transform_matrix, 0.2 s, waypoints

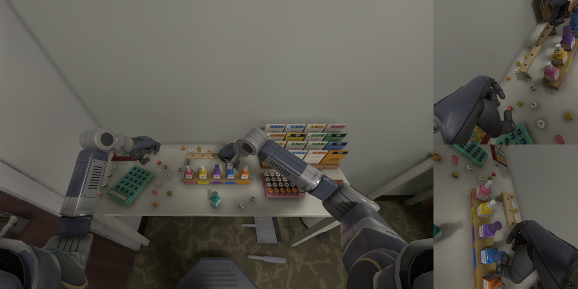R 513 -56 110, 0 -16 -99, 65 75 -13, 12, tips 16 28 103, 17 67 108, 7 44 74, -10 41 66, -21 39 60. L 520 279 154, 0 0 -100, -87 49 0, 14, tips 17 -26 106, 17 -68 108, 7 -43 74, -10 -40 65, -22 -39 59. Base. Head 0 48. Camera 110 1 694, 67 0 -74, 0 -100 0
right matrix: -0.764 0.646 -0.002 0.513 0.637 0.753 -0.165 -0.056 -0.105 -0.127 -0.986 0.110; gripper: 0.012; thumb: 0.016 0.028 0.103; index: 0.017 0.067 0.108; middle: 0.007 0.044 0.074; ring: -0.010 0.041 0.066; little: -0.021 0.039 0.060
left matrix: -0.493 -0.870 0.000 0.520 -0.870 0.493 -0.002 0.279 0.001 -0.001 -1.000 0.154; gripper: 0.014; thumb: 0.017 -0.026 0.106; index: 0.017 -0.068 0.108; middle: 0.007 -0.043 0.074; ring: -0.010 -0.040 0.065; little: -0.022 -0.039 0.059
base: 0.000 0.000 0.000
head: 0.001 0.837

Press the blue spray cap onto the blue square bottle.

right matrix: -0.767 0.642 -0.024 0.512 0.634 0.750 -0.187 -0.058 -0.102 -0.159 -0.982 0.096; gripper: 0.014; thumb: 0.017 0.025 0.107; little: -0.021 0.039 0.059
left matrix: -0.494 -0.870 -0.001 0.521 -0.870 0.494 -0.001 0.278 0.001 0.000 -1.000 0.153; ring: -0.010 -0.040 0.066; little: -0.021 -0.040 0.059
head: -0.001 0.837
